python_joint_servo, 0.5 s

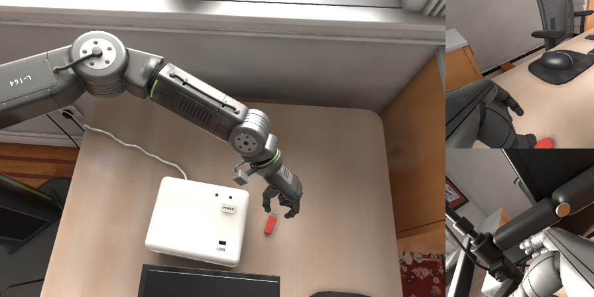R joints 59 49 -26 126 104 -62 81, 394 -53 415, -39 87 -29, 92 37 -14, 81, tips 13 -10 103, 18 89 104, 3 90 105, -11 90 102, -24 88 86. L joints 45 82 -59 60 121 -36 -1, 509 623 91, 25 -39 -88, -85 -52 -1, 17, tips 13 -18 104, 13 -61 105, 5 -36 63, -8 -34 55, -18 -33 50. Torso joints 592. Camera 545 460 781, -30 22 -93, 64 76 -3
right.servo_j([1.038, 0.848, -0.462, 2.195, 1.810, -1.079, 1.407])
right.gripper.move(0.081)
right.move_thumb(0.013, -0.010, 0.103)
right.move_index(0.018, 0.089, 0.104)
right.move_middle(0.003, 0.090, 0.105)
right.move_ring(-0.011, 0.090, 0.102)
right.move_little(-0.024, 0.088, 0.086)
left.servo_j([0.777, 1.432, -1.022, 1.055, 2.114, -0.623, -0.009])
left.gripper.move(0.017)
left.move_thumb(0.013, -0.018, 0.104)
left.move_index(0.013, -0.061, 0.105)
left.move_middle(0.005, -0.036, 0.063)
left.move_ring(-0.008, -0.034, 0.055)
left.move_little(-0.018, -0.033, 0.050)
torso.move(0.592)

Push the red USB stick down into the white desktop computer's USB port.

right.servo_j([1.037, 0.848, -0.462, 2.195, 1.811, -1.078, 1.407])
left.servo_j([0.718, 1.302, -0.994, 0.889, 2.163, -0.638, -0.238])
left.move_ring(-0.008, -0.034, 0.056)
